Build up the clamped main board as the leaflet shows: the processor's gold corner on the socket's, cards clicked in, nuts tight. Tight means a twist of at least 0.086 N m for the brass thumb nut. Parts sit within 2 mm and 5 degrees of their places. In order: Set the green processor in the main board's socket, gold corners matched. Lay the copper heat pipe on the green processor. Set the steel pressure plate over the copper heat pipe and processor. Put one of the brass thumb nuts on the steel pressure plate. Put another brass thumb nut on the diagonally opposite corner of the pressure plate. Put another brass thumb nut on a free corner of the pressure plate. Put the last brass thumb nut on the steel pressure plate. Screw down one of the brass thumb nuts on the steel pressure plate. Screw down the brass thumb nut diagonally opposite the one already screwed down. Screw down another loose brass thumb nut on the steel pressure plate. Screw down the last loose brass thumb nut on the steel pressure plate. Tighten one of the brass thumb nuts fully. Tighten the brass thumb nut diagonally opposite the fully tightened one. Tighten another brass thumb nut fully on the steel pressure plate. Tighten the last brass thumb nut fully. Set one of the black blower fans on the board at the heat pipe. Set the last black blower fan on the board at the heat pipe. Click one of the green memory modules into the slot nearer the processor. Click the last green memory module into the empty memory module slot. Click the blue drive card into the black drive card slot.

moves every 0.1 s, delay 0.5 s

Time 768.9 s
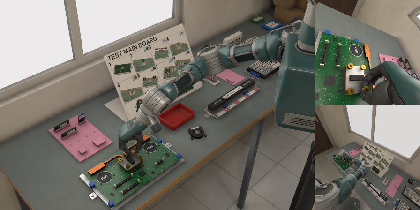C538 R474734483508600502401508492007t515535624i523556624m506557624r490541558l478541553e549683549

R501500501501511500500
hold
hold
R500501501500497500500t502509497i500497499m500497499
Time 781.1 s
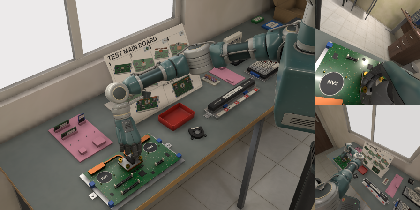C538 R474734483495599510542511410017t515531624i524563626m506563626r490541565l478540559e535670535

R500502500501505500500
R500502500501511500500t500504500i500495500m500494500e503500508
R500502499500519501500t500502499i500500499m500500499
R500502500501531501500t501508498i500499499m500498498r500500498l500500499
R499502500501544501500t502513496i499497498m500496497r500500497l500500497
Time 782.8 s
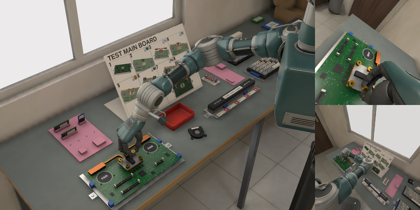C538 R474734483507600506412509453007t515534624i523556625m506556624r490540559l479540554e547674555

R500501501501555501500r500502499l500501499
R500501501501545501500
R500501501501525500500e495502479
hold
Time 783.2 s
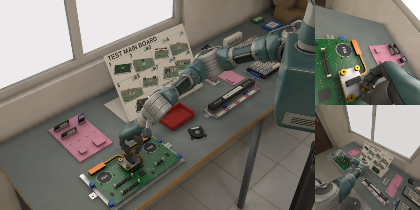C538 R474734483508600499403508525007t515534624i523556624m506556624r490541557l479541552e547682547

R500501501500502501500
hold
hold
R500501501500497500500t502508498i500498499m500498499
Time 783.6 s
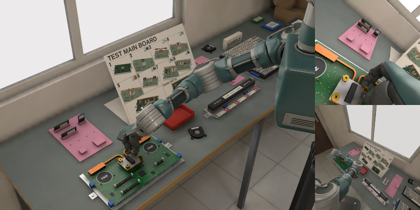C538 R474734483504600495440507580007t514534624i523556624m506556625r490543556l478542551e543687531

R500501501500492500500t500501500i500499500m500499500
R499497500500476501500t500499500i500501500m500501500
R499493499500459501500t500499500i500502500m500502500e506489536
R500494499500447501500t500499500i500503500m500503500e508484543
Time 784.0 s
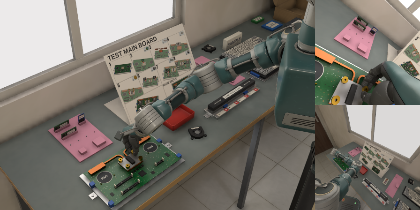C538 R474734483504600495442507581007t514534624i523556624m506556625r490543556l478542551e542687529

R501496499500442500500t500499499m500503500e510483542
R501498498500441500500e511482538
R501499497499442500500
R501499497499446500500i500501500m500502500r500499502l500499501e502477523
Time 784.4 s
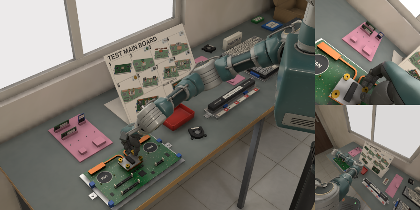C538 R474733483506600496425507566010t514532625i523557624m506557625r490543556l478542551e543686533

R501498497499451500500
R500498498499454500500
R501499498499456500500r500500501l501500501
R501499498499456500500i500501500r500499504l501498503
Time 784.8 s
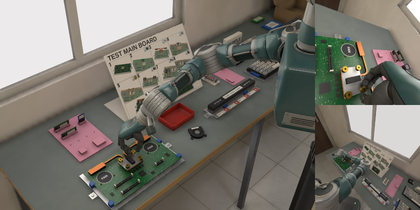C538 R474733483508600504401509491014t514531624i523559625m506560625r490543556l478542551e546680549

R501499498499454500500t500500501i500502501r500499505l501498505
R501499498499452500500r500500504
R502500498499450500500m500501501r500500502l500500503
R502501499500446500500r500500502
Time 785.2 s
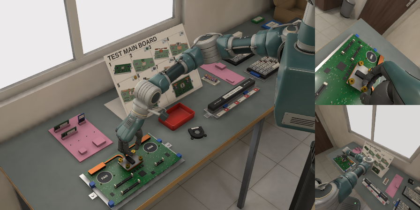C538 R474733483506599509430511429015t514531624i524560624m506562625r490542558l478541552e546672555

R502502499500451500500t501500500r500499502l500500502
R502504498500471500500
R501505499r500499501e495497488
Rr500499501
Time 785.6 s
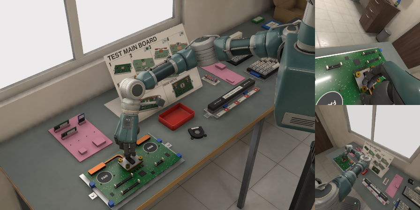C538 R474733483500599511489511401016t514530625i524562625m506562625r490542563l479539557e542671549

Rm500501500
R501502500i500501500r500500501
hold
Rt500505500i500496500m500495500l501500501
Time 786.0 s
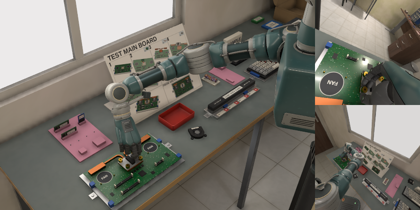C538 R474734483496599510542511410017t515530625i524562625m506562625r490541565l478539559e535670535

R501502500501504501500t500506500
R501502500501510501500t500506500i500495500m500495500
R501502500501518500500t500503499i500499500m500499500
R500502500501528500500t501507497i500499499m500498498r500500499l500500499
R500503499501541501500t502512495i499497498m500496497r500500497l500500497e516504531
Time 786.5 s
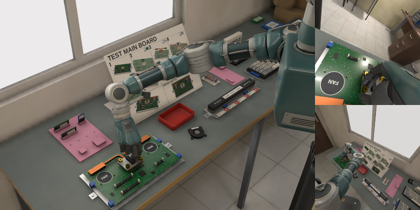C538 R474734483496599510542510410017t515531625i523562625m506563625r490540566l478539559e534669535

R499503499500549501500t503515495i499495498m499495497
R499503500500550501500m499495498r500500497l501500497
R498504500500548501500r500500497l501501497
R498504500501546500500t502513496r500500497e512503514
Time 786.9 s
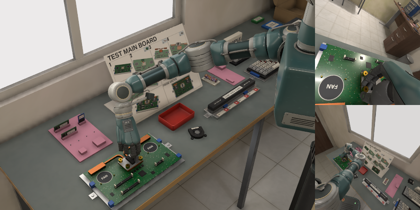C538 R474734483497599511525511404009t514533625i523558625m507558625r490540566l479539560e536670539

R499504501501545500500r500500497l500500498
R499503500500546500500t500513496r500500497l500500498
R500502500500548501500
R499502500501550501500
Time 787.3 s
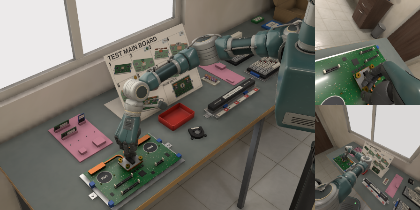C538 R474734483502600510461510408007t515535624i523557624m507557624r490540563l479539556e543671551

R499502501501552501500r500501498l500501498
R499502501500554501500
R500502501500555501500e491516468
R500501502501556501500t500514495m500497499r499501499l500501499
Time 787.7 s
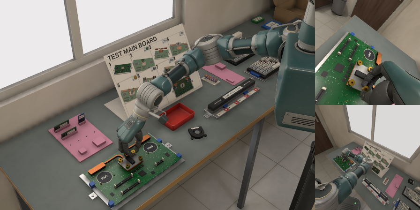C538 R474734483507600506414509450007t516535624i523557624m506557624r490540559l479540553e547673555

R500501502501555501500
R501501502501549501500
R501501501501530501500r500502499
hold
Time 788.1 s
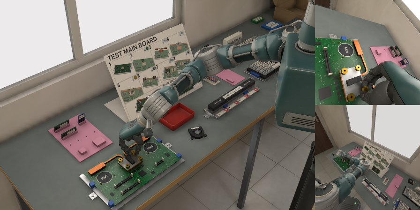C538 R474734483508600499402508521007t516535624i523556624m506556624r491541557l479541551e546681547

hold
R500501502500497501500t501512496
R500501502500492501500t500506499i500499500m500498500e500496509
R499497501500476500500t500499500i500501500m500501500
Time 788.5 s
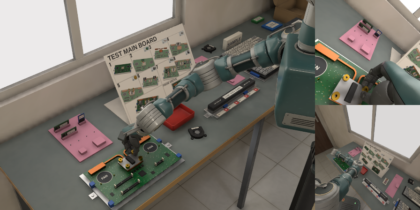C538 R474734483504600495439507579007t515535624i523556624m506557624r490542556l478542551e542686532

R499494501501459500500
R500494500500447501500t500499500i500502500m500502500e509485543
R500496499500442501500t499500499i500503500m500503500e510482544
R501498498499441500500i500502500e510481538
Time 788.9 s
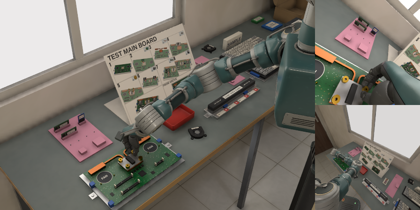C538 R474734483504600495440507580007t515535624i523556624m506557624r490543556l478542550e542686529

R501499497499441500500
R501498497499446500500e502477522
R501498497499451501500
R501498498499454501500i500499500
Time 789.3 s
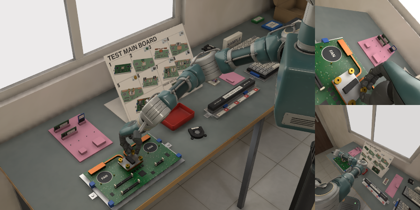C538 R474733483507600500406507532012t515532625i523558624m506558624r490543556l478542550e544682542

R501499498499455500500r500499501
R501499499499456500500t500499500i500501500m500501500r500498503l500500503
R501499498499455500500
R502499498500454500500l500499501
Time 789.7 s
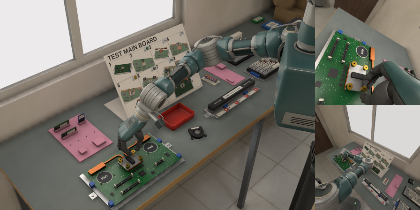C538 R474733484507599507411510455013t515532624i523560625m506561624r490543556l478542550e546674554

R502499498500452500500r500500501l500499501
R502501499500447500500r500500502l500500501
R501502499500450500500i500501501m500501501l500500503
R501504498500469500500t500500501r500500502l501498505
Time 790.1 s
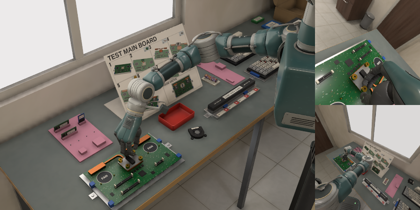C538 R474733484503599510456511411014t515532624i523561625m506561624r490542557l478541552e544669554

R501505499i500501501r500500502l501498503e494497487
R502504501i500501500r500500502l501499503
R501503501501500500500m500501500r500500502
Rr500500502
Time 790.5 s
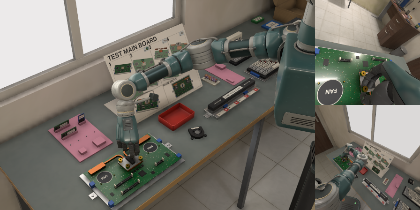C538 R474733483497599511525511404015t515531624i523561625m506561624r490541560l478541554e538670543

Rr500500502l500500501
R501502500501501501500t500505500i501498501m500497501r500499503
R501502500501504501500t500506500i501497501m500496501
R501502500501509500500t500504500i500496500m500495500
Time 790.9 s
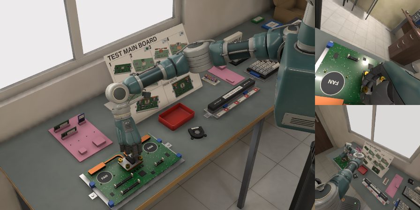C538 R474734483495599510542511410016t515531625i523562625m507562625r490541562l479539558e534669536

R501503500500517500500t501504499i500499499m500499499
R500503500500526501500t501508497i499498499m500498498r500500499l500500499
R500502500501540501500t502514496i499497499m499496498r500500497l501500497
R498502499501549501500t502515495i499495498m499495498e518500533
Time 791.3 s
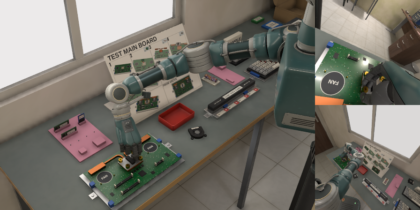C538 R474734483495599510541511410013t515532625i524561625m507561626r490540565l478539559e534669535

R498503499500550501500r500500497l501501497
R498504499500548501500t503514495i499495498m499495498r500500497l501501498
R498504500500547500500i499496499r500500497l500500498e511503515
R498504501501546500500t502515495r500500497l500500498
